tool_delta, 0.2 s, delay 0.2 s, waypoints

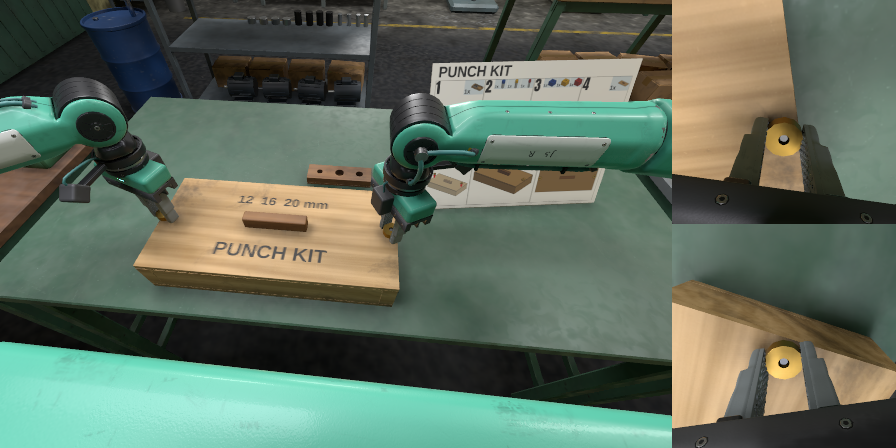R 101 427 311, -1 100 -1, 40 0 -92, 27. L -331 427 352, -1 100 -1, -91 0 40, 27. Base. Head 6 53. Camera 1321, 0 80 60, 100 0 0

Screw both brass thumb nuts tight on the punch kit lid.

R500499499499500510511 L500500500501500511511 B500500500 E500500
